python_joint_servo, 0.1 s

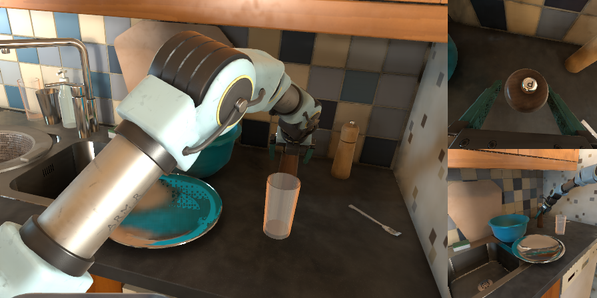R joints 79 46 16 71 13 31 140, 499 -841 93, 47 -40 -79, -64 -77 1, 80. Torso joints 630. Camera -104 -271 504, 77 -46 -44, -49 -87 5
arm.servo_j([1.373, 0.807, 0.280, 1.232, 0.222, 0.543, 2.442])
arm.gripper.move(0.080)
torso.move(0.630)

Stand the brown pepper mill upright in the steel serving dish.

arm.servo_j([1.373, 0.806, 0.279, 1.233, 0.222, 0.543, 2.442])
arm.gripper.move(0.040)
